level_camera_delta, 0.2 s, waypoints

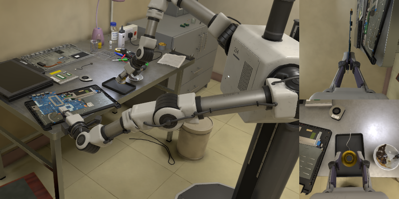R -81 697 1396, -50 80 34, 56 0 83, 42. L -279 655 975, -60 -2 80, -2 100 2, 3. Camera 1511, 5 50 86, 100 -10 0

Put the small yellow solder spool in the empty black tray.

R498514501500500500494 L500499500500500500497
